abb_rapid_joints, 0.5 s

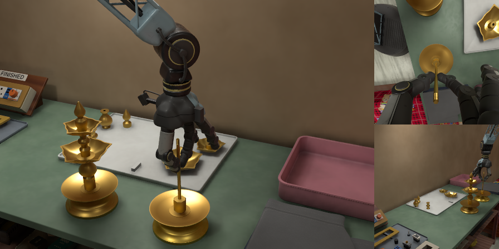R joints -31 27 -38 118 24 43 -37, 619 3 192, 0 1 -100, 96 27 0, 2, tips 0 -15 176, 30 108 170, 0 10 177, -30 108 170. Torso joints 487. Base. Camera 47 -746 780, 55 69 -46, 78 -63 -2
MoveAbsJ [-31.2,26.7,-37.7,117.7,24.1,43.2,-37.3], vmax, fine, tool0;
g_MoveTo 1.6;
Set_thumb [0.0,-14.7,175.5];
Set_index [30.3,107.9,170.0];
Set_middle [0.0,10.2,177.4];
Set_ring [-30.3,107.9,169.6];
Set_torso [487.3];
Set_base [0.0,0.0,0.0];

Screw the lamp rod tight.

MoveAbsJ [-42.1,32.1,-52.3,117.7,35.2,47.1,9.8], vmax, fine, tool0;
g_MoveTo 0.0;
Set_thumb [0.0,4.6,166.3];
Set_index [30.3,104.7,172.2];
Set_middle [0.0,-15.7,163.3];
Set_ring [-30.3,98.8,175.2];
